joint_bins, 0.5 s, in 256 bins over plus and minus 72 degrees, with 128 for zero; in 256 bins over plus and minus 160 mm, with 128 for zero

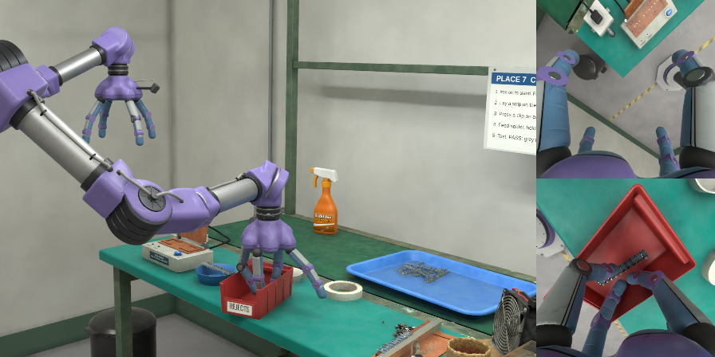R joints 14 43 76 79 -114 119, 529 -599 42, 0 0 -100, -1 -100 0, 152, tips 0 -32 179, 11 5 178, 0 140 161, -12 0 179. L joints 73 -22 39 54 -149 147, 737 -8 358, 0 0 -100, -39 -92 0, 195, tips 0 110 179, 110 0 179, 0 -110 179, -110 0 179. Camera -902 -1278 616, 89 42 -19, 43 -90 1

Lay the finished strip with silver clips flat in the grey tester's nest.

128 134 136 140 118 138 200 128 128 128 128 128 128 128 128 128 128 128 128 128 128 128 128 128 128 255 128 128 128 128 128 128 128 128 128 128 128 128
